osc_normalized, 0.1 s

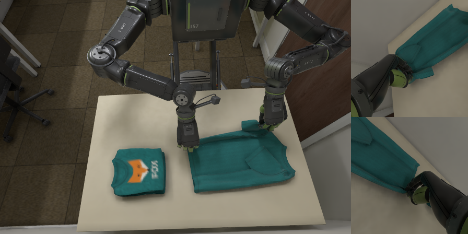R 544 -86 42, -6 0 -100, 100 8 -6, 0, tips 14 48 120, 22 56 125, 4 56 125, -12 50 122, -28 52 109. L 490 183 75, -8 1 -100, -99 -8 8, 0, tips 14 -46 121, 21 -57 125, 3 -57 124, -12 -52 122, -27 -54 110. Base. Camera 790 -129 780, -44 -2 -90, 4 100 -4

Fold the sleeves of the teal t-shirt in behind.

[0.026, 0.003, 0.011, -0.007, 0.039, 0.001, 1.00, 0.000, 0.000, 0.000, 0.000, 0.000, 0.000, 0.000, 0.000, 0.000, 0.000, 0.000, 0.000, 0.000, 0.000, 0.000, 0.067, 0.005, 0.020, -0.001, 0.033, 0.000, 1.00, 0.000, 0.000, 0.000, 0.000, 0.000, 0.000, 0.000, 0.000, 0.000, 0.000, 0.000, 0.000, 0.000, 0.000, 0.000, 0.000, 0.000, 0.000]
